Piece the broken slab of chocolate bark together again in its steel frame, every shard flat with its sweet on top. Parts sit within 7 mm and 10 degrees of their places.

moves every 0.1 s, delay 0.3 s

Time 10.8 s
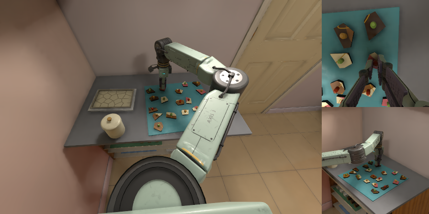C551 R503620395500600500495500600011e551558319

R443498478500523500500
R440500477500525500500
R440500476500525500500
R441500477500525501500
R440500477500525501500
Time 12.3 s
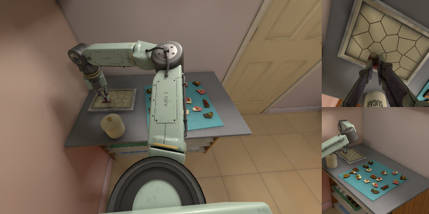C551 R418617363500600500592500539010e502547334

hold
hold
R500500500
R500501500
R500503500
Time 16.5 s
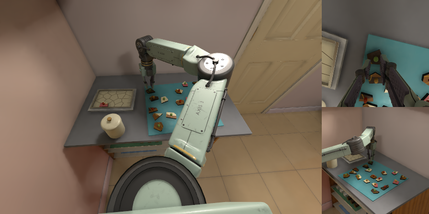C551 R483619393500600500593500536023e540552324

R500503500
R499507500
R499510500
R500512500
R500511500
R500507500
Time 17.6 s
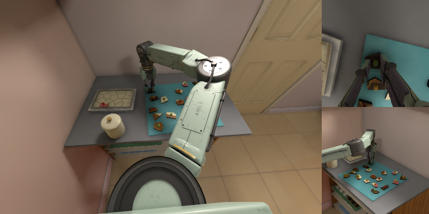C551 R483626393500600500593500536023e541554325

hold
hold
hold
hold
hold
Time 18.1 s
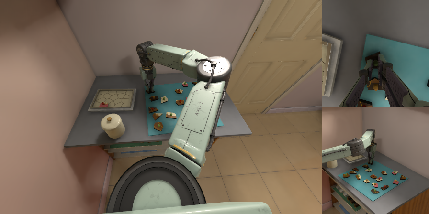C551 R482626393500600500593500536011e541554325

R500495500
R499489500
R496482499500502500500
R491478498500506500500
R479481497500514500500
R465486494500522500500
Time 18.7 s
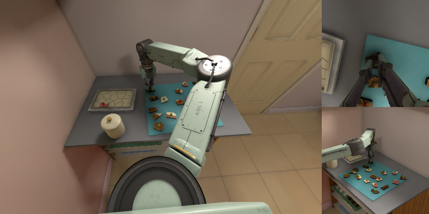C551 R481620393500600500594500533011e540552324

R454494492500528500500
R449501491500532500500
R452504492500530500500
R459505493500526500500
R474504496500517501500
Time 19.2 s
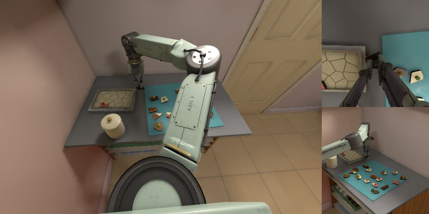C551 R462615390500600500600500492011e528547328

R486504498500509501500
R495502499500504500500
hold
hold
hold
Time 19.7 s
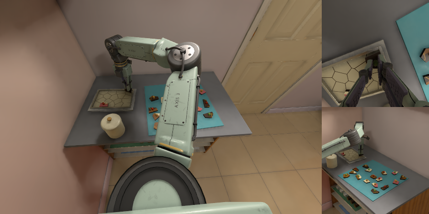C551 R449617388500600500593500464011e519547331

R500504500
R500508500
R500510500
R500510500
R500509500
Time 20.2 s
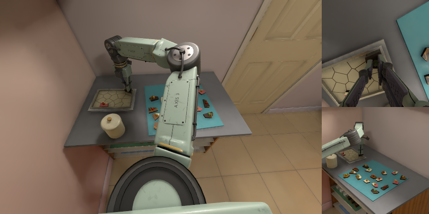C551 R449619388500600500593500464011e519548331

R500507500
R500505500
R500503500
hold
hold
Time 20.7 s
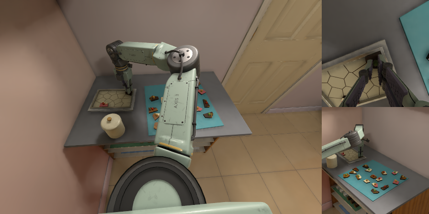C551 R449623388500600500593500464011e519550332

R500502500500500500508
hold
hold
R500499500
R500497500500500500490
R500493500
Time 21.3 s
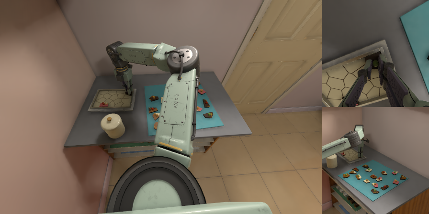C551 R449624388500600500593500464019e519550332

R503488500
R507483499
R518483495500500500514
R534486490e534494487
R550493486e548502483
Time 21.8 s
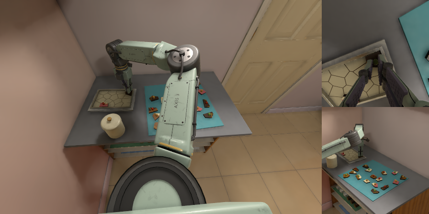C551 R450619387500600500593500464008e520547331

R561500484e554503477
R560505484
R556509484
R541510488
R524508494
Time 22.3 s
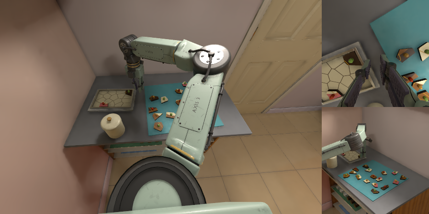C551 R474616381500600500593500464022e544546320

R510505498
hold
hold
R500500500
hold
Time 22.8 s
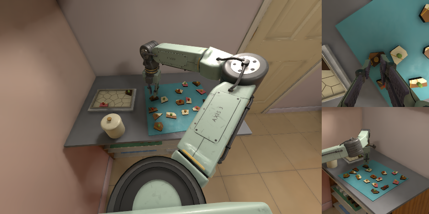C551 R489619376500600500593500464022e553547313

R500502500
R500507500
R500511499
R500512499
R500510500
R500507501
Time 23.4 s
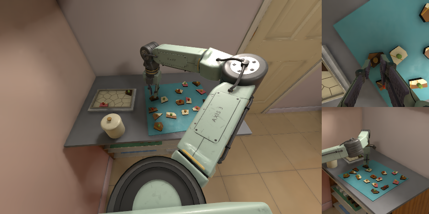C551 R489622376500600500593500464022e553548314

R500504500
hold
R500500500
R500500500500500500487
hold
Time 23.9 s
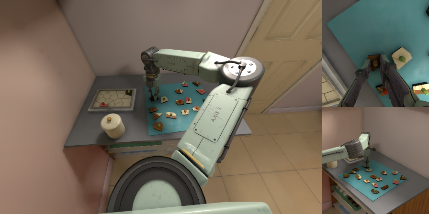C551 R489625376500600500593500464022e554549314

hold
hold
hold
hold
R500500500500500500497
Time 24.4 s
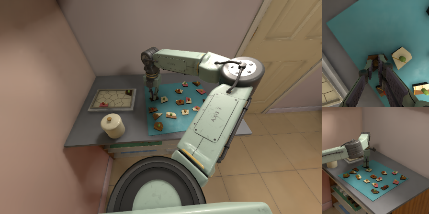C551 R489626376500600500593500464011e554549314

hold
hold
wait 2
R500494500
R499488500
R498482501500497500500
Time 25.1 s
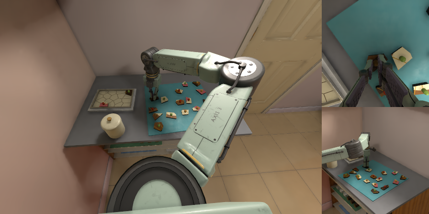C551 R489626376500600500593500464011e554549314

R494479502500492500500
R484481503500482500500
R474486504500471500500
R467494505500462500500
R462499506500456500500
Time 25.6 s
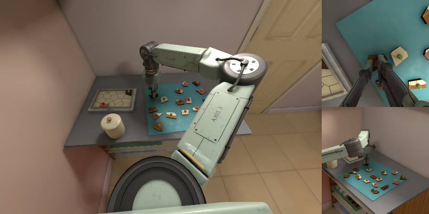C551 R487617377500600500596500473011e551546315

R461500507500454500500
R460500507500453500500
R460500507501453500500
R460500507501453500500
R460500507500453500500
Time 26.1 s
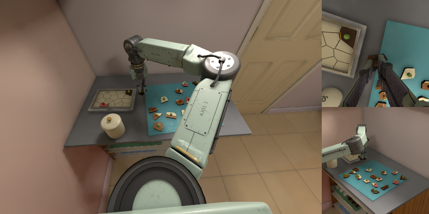C551 R466615380500600499583500556011e537551326

R459500506500453500500
R460500506500453500500
R461500507501454501500
R461501507500454501500
R462502507500455500500
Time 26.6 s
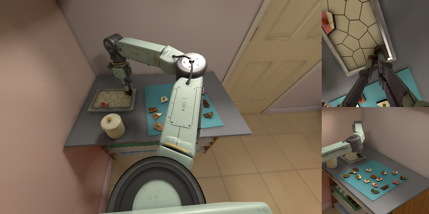C551 R444615384501600499509501600011e518556334

R465504506501459500500
R470505504501465500500
R480505503501476500500
R491503502501488501500
R497501501500496501500
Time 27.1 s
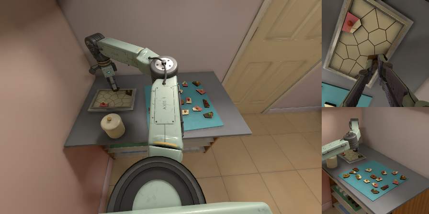C551 R426616388500600499440501580011e498561337

R499500500
hold
hold
R500504500
R499508500
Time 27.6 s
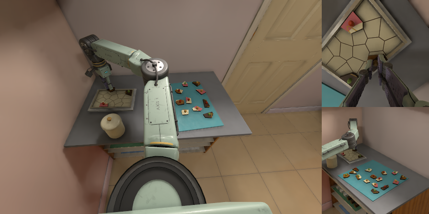C551 R421617388500600500427500569011e496562337

R500510500
R500510500
R500509500
R500507500
R500505500
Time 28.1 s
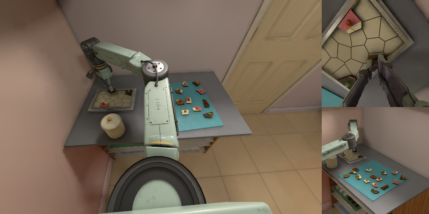C551 R421621388500600500428500569011e496564337

R500504500
hold
hold
R500501500500500500508
hold
hold
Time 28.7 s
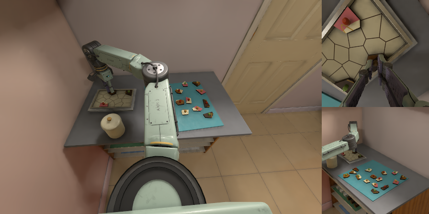C551 R421624388500600500428500569011e496565338

hold
R500498500500500500490
R500493500
R502488499500499500500
R505483498
